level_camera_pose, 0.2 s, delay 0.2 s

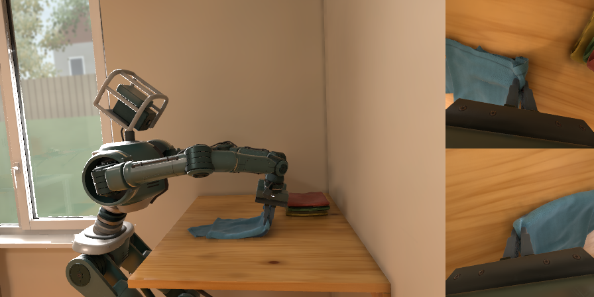R 136 397 1155, -18 98 11, -97 -20 13, 6. L 156 400 1296, -22 97 -6, 97 21 -15, 7. Base. Camera 451, -1 11 99, 100 6 0
R534599539482598511403480513006 L539600574478597494597521485007 B500500500

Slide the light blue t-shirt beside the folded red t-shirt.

R535601538481598511403480513006 L540601574478597495597521485005
